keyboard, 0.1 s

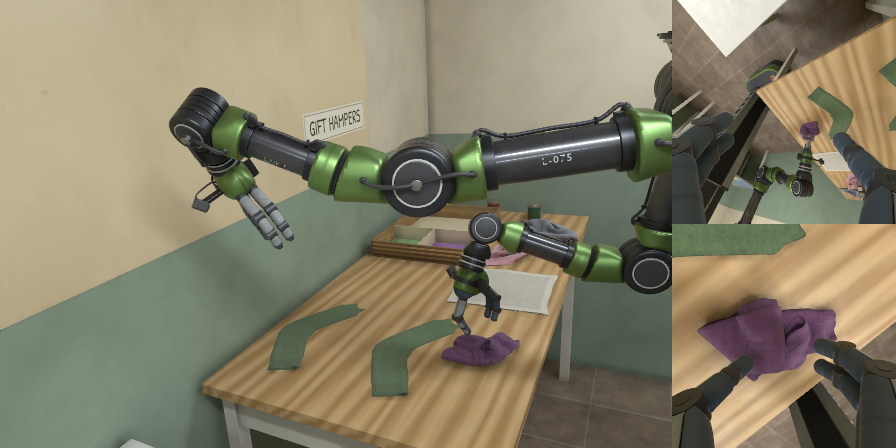R 295 632 1164, 19 98 11, 85 -22 48, 60, tips 0 -39 145, 12 37 146, -12 37 146. L -135 283 889, 47 88 -2, -36 21 91, 100, tips 0 59 145, 12 -58 147, -12 -58 147. Base. Camera 1500, -2 29 96, 100 8 0

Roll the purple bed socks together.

R> a7 r2 s5 k1 q1 j1
